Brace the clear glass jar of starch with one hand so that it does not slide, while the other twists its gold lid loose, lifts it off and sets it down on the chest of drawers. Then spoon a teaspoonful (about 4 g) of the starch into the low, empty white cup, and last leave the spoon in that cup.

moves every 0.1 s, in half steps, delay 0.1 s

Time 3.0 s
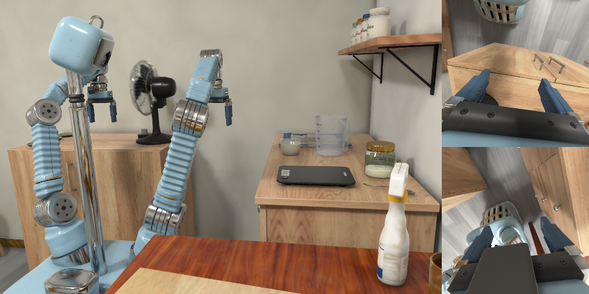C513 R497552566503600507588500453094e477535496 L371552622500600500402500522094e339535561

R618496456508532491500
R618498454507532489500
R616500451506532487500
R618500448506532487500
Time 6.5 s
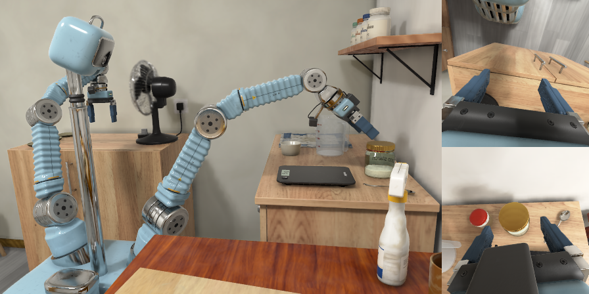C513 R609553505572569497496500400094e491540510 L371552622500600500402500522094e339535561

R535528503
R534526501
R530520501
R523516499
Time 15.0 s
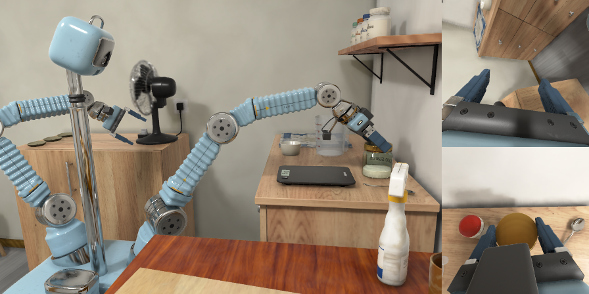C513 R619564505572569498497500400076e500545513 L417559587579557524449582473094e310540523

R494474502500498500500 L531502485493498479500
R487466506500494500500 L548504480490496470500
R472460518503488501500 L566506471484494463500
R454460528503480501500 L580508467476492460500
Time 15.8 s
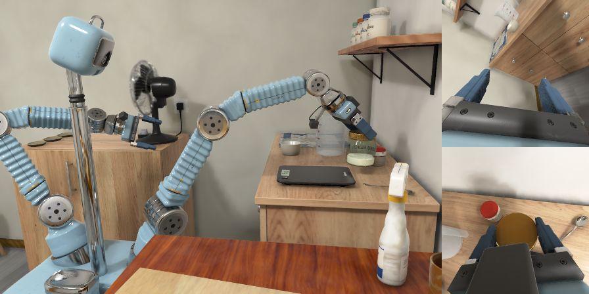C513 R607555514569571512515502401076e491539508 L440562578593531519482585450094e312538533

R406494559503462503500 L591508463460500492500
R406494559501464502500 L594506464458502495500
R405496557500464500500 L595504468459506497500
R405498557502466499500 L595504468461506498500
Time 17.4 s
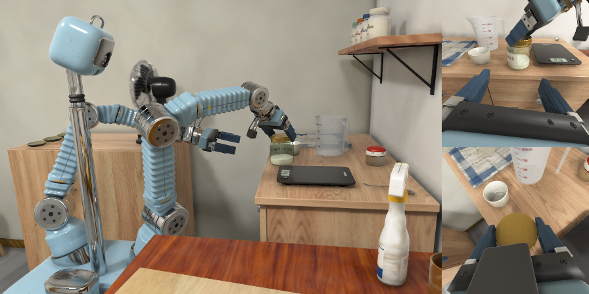C513 R552563549548569554575500433076e456536478 L515570556596522482479516404094e382537550

L578496474481498494500
L563496481484498495500
L544494485488498496500
L527494491492498496500
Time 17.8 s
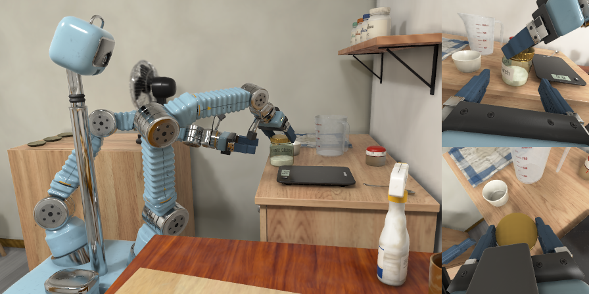C513 R552564549548569554575500433076e455536477 L531570551597516481480503402094e396544550

L511494496
hold
hold
hold
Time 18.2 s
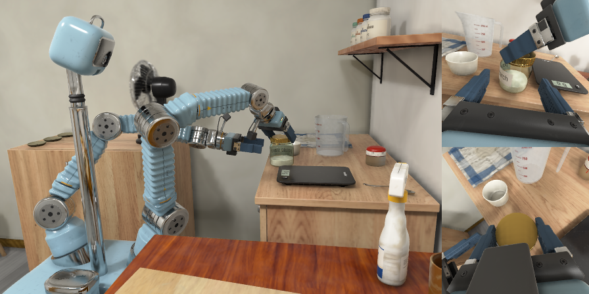C513 R552564549548569554575500433076e455536477 L535570550597514481481500402094e400546549

L499496498
R497496499
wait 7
R497496499500500500518
hold
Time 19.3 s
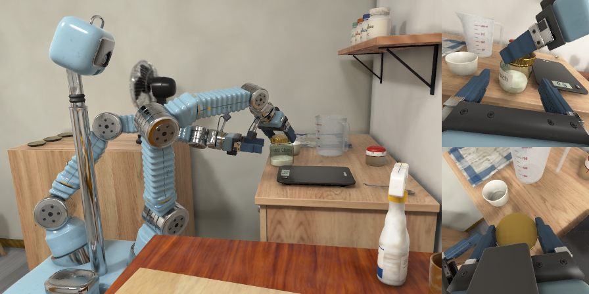C513 R552564549548569554575500433076e455536477 L535570550597514481481500402094e400546549

hold
hold
hold
R497496499499508503500
R499496496494520506500
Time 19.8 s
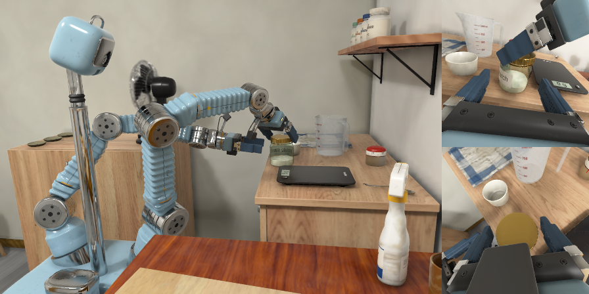C513 R552564549548569554575500433094e455536477 L535570550597514481481500402094e400546549

R499494496488540515500
R500492494484560522500
R500494494482574529500
R502498493484580533500
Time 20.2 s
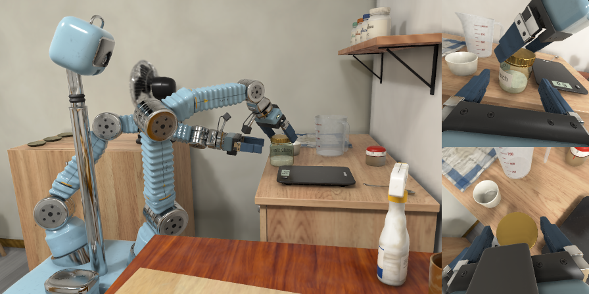C513 R552563548552577536556501417094e453532487 L535570550597514481481500402094e400546549

R500500494489582537500 L503498497
R497498492496582537500 L513500496
R493500492501584540500 L531504492
R492500494507586540500 L549510490
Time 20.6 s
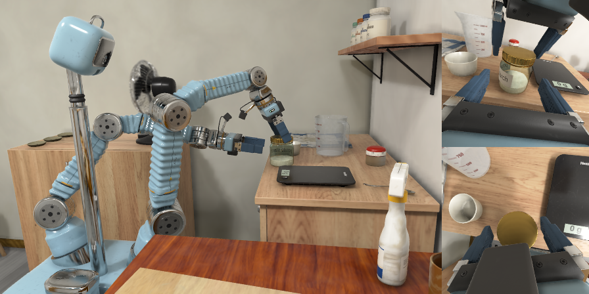C513 R553563547542591502504501400094e463530502 L536570550597514481481500402094e401547549

R491502497511588540500 L557512487
R489502499516590537500 L553510489
R489502499521592531500 L547506489
R492500501520596523500 L539506491
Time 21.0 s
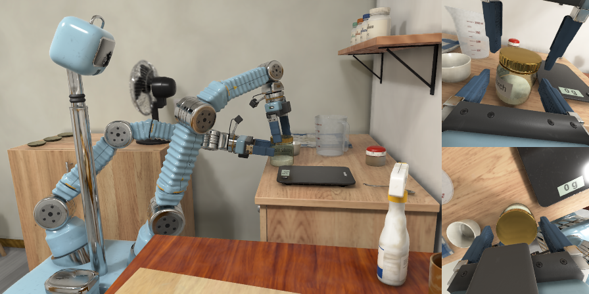C513 R551564546514599492447501415094e481534509 L546573547597514481481500402094e410554549

R494500500518602515500 L531504492
R496500501511606507500 L521502493
R496498499504606501500 L511498496
R498496501500608500500
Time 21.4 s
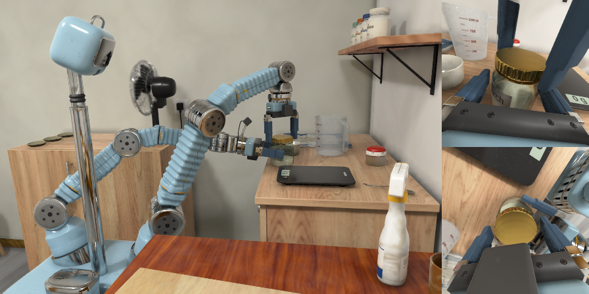C513 R551565547500600500406500467094e486537511 L553575546597514481481500402094e416561547

R497498499500608500500
R497500499500606500500 L497498499
R497498499500592500500
R497498499500568500460 L497498499499500498460
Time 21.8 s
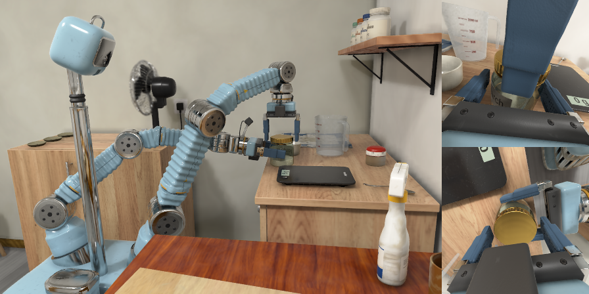C513 R550565547499600500408500538094e486537511 L554575546597514481481500402094e417562546

R499498498500542500460 L497498499500500500460
R497496499499518498460 L496496499500500500460
R497496499499506498490 L496498499500500500490
R499496498499502498490 L497498499500496500490
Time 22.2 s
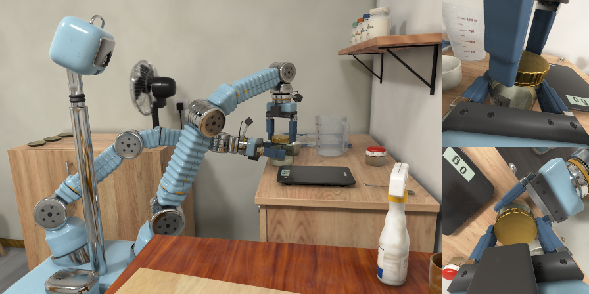C513 R550565547499600500425500566076e486537511 L554575546597514480480500402083e417562547

R499496498502502499490 L497498499500496500490
hold
hold
hold
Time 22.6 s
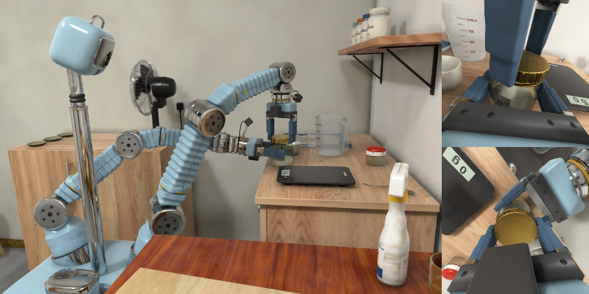C513 R550565547499600500424500565076e486536510 L554575546597514480480500402083e417562547

hold
R499496498500496500500
R499496498500488500500
R499496498499470498500
R497496499499450498500
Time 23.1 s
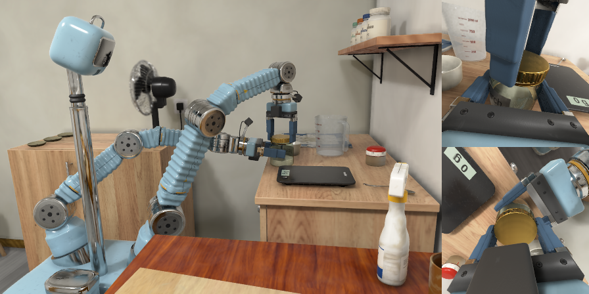C513 R550565547499600500421500562076e486537511 L554575546597514481481500402083e417562547

R498496501500430500500
R497496499500414500500
R497496499500404500500
R497494499502400499500
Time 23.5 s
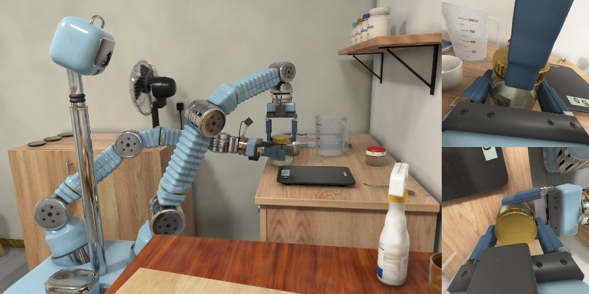C513 R550565547500600499401500517076e486537511 L554575546597513481481500402083e417562547

R497494499500400500500
R497494499500400500500
R497494499500400500500
R497494499500398500500
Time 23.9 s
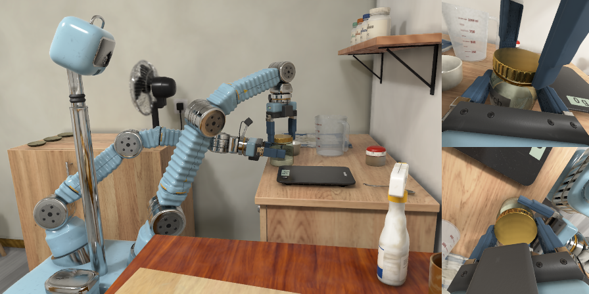C513 R551565547500600499413500451076e486537511 L554575546597513481481500402083e417561547

R497494499500398500500
R497494499500398500500
R497494499500398500500
R497494499500398500500
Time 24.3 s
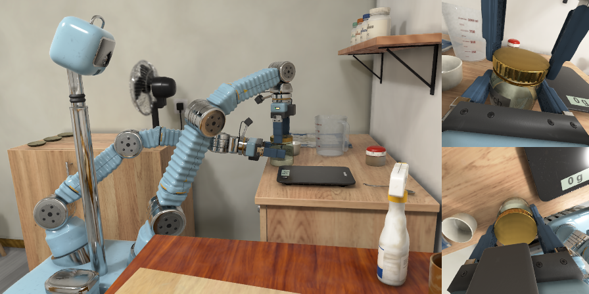C513 R551565547500600499464500407076e486537511 L554575546597513481481500402083e417561547

R495494497500398500500
R495494497500398500500
R495494497500400500500
R496496499500398500500 L498498501501500502500
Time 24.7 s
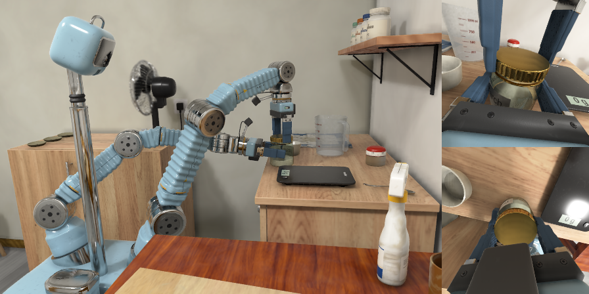C513 R551565547501600500532500405076e485536510 L554575546597513481481500402083e417561547

R497496499500398500500
R497496497500398500500
R497496497498400501500
R497496497500398500500
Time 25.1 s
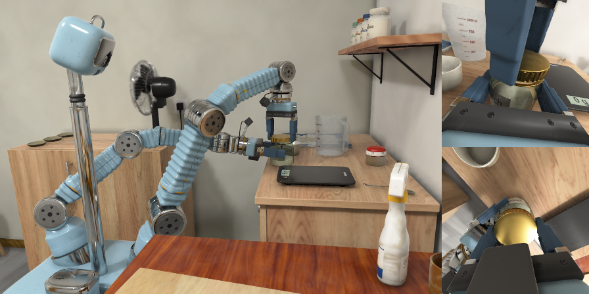C513 R551565547500600501585500447076e486536510 L554575546597514481481500402083e417562547

R497496497500398500500
R497496497500398500500
R497496497497400499500
R497496497497398499500
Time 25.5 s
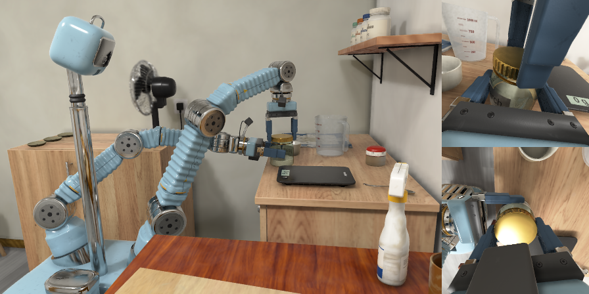C513 R551565547500600501599500513076e486537511 L554575546597514481481500402083e417562546

R497496497500400500500
R497494497500402500500
R497494497500412500500
R497492499499430498500
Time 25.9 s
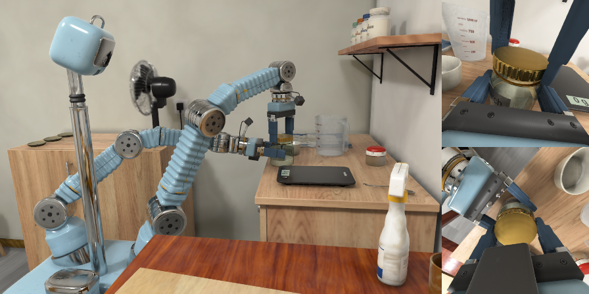C513 R550565547500600500569500572076e486537511 L554575546597514481481500402083e417562546

R497492499500456500500
R497492499500478500500
hold
hold
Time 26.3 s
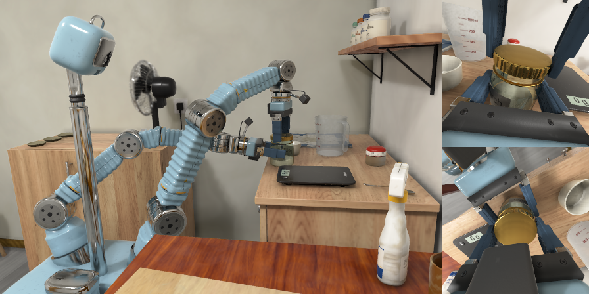C513 R550564547500600500547500588076e486537511 L554575546597514481481500402083e417562547

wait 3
R499496496
hold
hold
R497494497
R499488496
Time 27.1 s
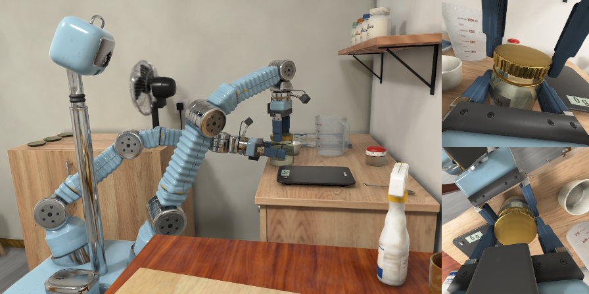C513 R550564547499600501547500588076e486537511 L554575546597514481481500402083e417562546

R505476490497504497500
R515468480495512491500
R534462463494528483500
R556466452492544477500
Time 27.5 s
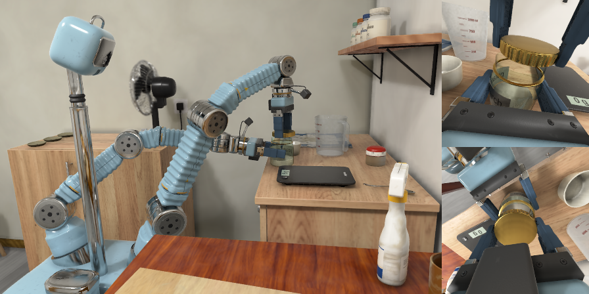C513 R552560544503600498551500586076e488537512 L554575546597514481481500402083e417562547

R575486454493556479500
R582516466497564486500
R577548483506564498500
R563568498511560507500
